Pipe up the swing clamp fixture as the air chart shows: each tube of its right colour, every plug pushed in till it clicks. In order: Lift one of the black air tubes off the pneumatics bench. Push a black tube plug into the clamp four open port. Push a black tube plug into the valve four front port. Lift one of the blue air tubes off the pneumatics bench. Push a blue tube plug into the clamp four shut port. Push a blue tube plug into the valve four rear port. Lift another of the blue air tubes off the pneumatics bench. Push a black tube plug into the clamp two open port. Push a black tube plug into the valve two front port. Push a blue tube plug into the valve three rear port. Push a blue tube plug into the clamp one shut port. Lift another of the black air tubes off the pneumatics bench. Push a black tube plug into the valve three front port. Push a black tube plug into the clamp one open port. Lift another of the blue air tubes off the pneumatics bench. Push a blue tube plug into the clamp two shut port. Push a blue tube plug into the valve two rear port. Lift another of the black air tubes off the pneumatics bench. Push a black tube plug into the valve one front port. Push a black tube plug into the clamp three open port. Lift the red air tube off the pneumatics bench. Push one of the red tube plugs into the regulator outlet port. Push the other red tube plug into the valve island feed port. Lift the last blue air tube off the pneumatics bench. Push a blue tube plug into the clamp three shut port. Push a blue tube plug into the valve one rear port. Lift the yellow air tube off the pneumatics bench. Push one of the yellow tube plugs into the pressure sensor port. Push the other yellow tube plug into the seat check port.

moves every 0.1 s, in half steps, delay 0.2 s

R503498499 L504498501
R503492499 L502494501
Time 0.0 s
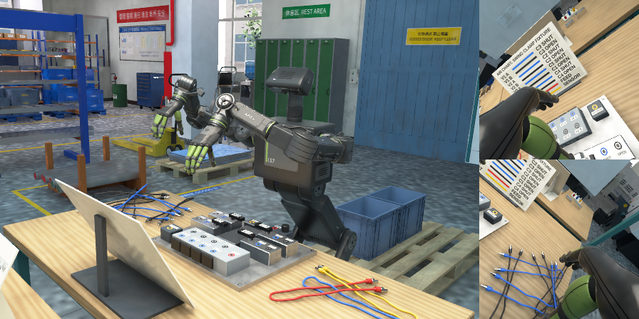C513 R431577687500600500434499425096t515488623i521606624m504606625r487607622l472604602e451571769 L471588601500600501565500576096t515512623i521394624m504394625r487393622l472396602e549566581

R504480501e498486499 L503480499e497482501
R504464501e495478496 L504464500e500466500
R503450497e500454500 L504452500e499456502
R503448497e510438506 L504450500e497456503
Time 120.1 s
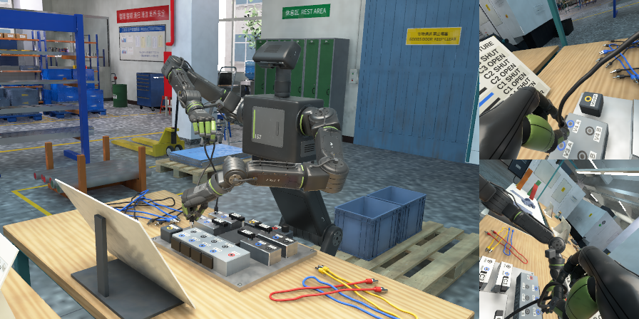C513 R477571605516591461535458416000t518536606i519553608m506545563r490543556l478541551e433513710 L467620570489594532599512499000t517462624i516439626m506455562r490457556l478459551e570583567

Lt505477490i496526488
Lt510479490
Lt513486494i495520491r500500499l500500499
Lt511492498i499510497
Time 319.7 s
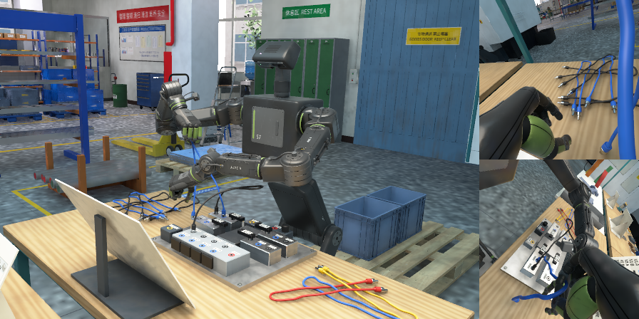C513 R457580646500600500570500429000t516539606i520548608m506545563r490543556l478542551e422572722 L451626632489592538599514494015t515474624i515431626m506457574r490460566l478462559e546582573

L530524529490470509500e517568528
L530528522490470509500e517568533
L530530518488470508500e516566536
L530532518488470508500e515562540
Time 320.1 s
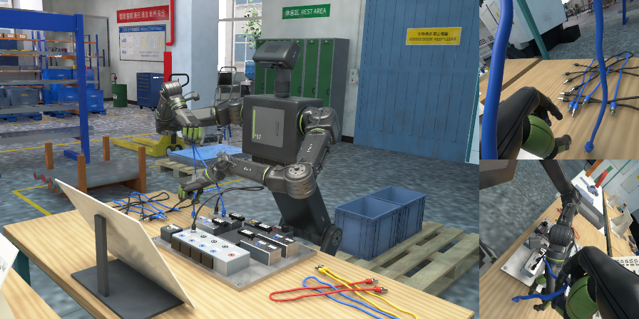C513 R457580646500600500570500429000t516539606i520549608m506545563r490543556l478542551e422572722 L456631639475593528597521516015t515474624i515431626m506457574r490460566l478462559e551596579

L530536518488472508500
L526542521488476508500
L520544525489480506500
L510536530491486507500
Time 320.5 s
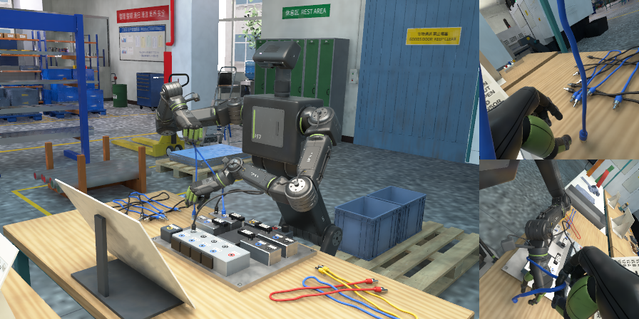C513 R458581646500600501571501429000t516539607i519550609m506545563r490543556l478542551e422572722 L461637640468593515590526534015t515474624i515431626m506457574r490460566l478462559e552607587

Rt502506496 L500528532
L500520528
hold
hold
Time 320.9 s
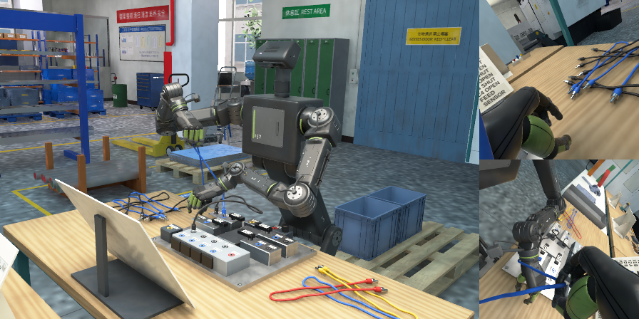C513 R458582646500600501571501429000t516540607i519550609m506545563r490543556l478542551e422572722 L461642643468594514589525538015t515474624i515431626m506457574r490460566l478462559e552611590

hold
L504514517
hold
hold
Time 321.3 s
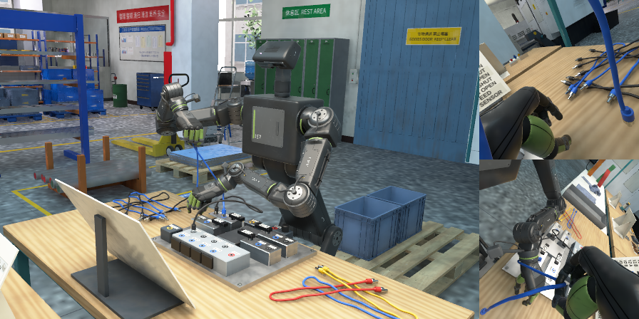C513 R458582646500600501571501429000t516540607i519550609m506545563r490543556l478542551e422572722 L461642644468593515589525538015t515474624i515431626m506457574r490460566l478462559e552611590

hold
hold
hold
hold
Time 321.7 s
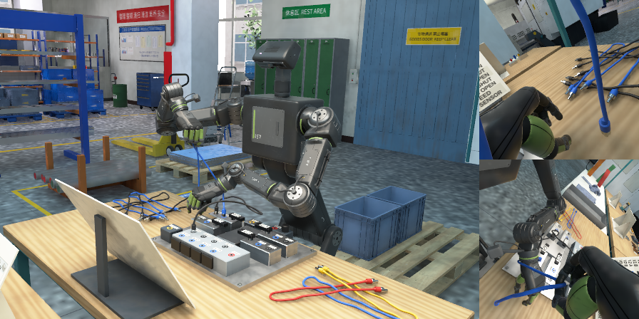C513 R458582646500600501571501429000t516540607i519550609m506545563r490543556l478542551e422572722 L461642644468593515589525537015t515474624i515431626m506457574r490460566l478462559e552611590

hold
hold
hold
Lt500495500i500505500
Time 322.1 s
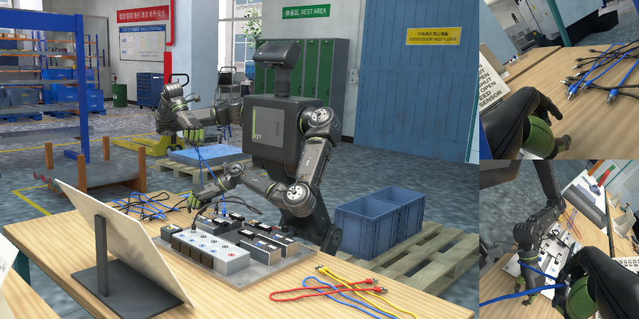C513 R458582646500600501571501429000t516540607i519550609m506545563r490543556l478542551e422572722 L461642644468593515589525537015t515474624i515431626m506457574r490460566l478462559e552611590

hold
Lt500495500i500506500
Lt500496500i500506500
Lt500496500i500506500
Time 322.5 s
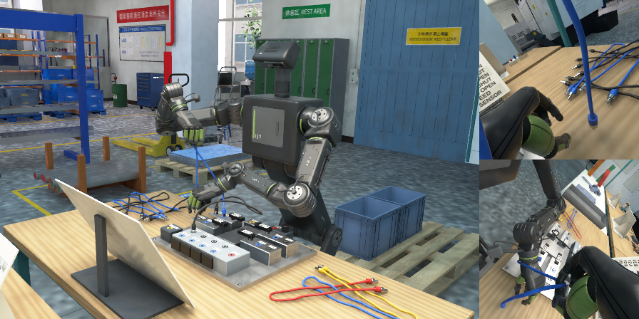C513 R458582646500600501571501429000t516540607i519550609m506545563r490543556l478542551e422572722 L461642644468593516589525537009t515470624i515435626m506457574r490460566l478462559e552611590

Lt500496500i501506500
Lt500496500i501506500
Lt500496500i501506499
Lt500496500i500505499
